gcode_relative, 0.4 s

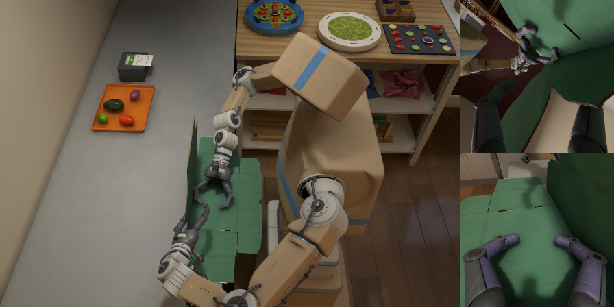R 335 37 9, 18 86 -48, 98 -21 -1, 54, tips 0 -36 135, 0 34 135. L 373 121 95, -14 -97 -20, 75 3 -66, 68, tips 0 41 146, 0 -44 147. Base. Camera 225 843 1219, 3 -65 -76, -100 -5 0

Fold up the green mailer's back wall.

T1 G91 G1 X-0.2 Y0.3 Z0.0 A0.0 B0.0 C0.0 S64.9
T1 M100 (thumb) 0.0 0.7 -1.2
T1 M100 (index) 0.0 2.9 0.8
T2 G91 G1 X31.8 Y1.5 Z0.8 A5.2 B11.4 C2.6 S67.4
T2 M100 (thumb) 0.0 2.6 1.4
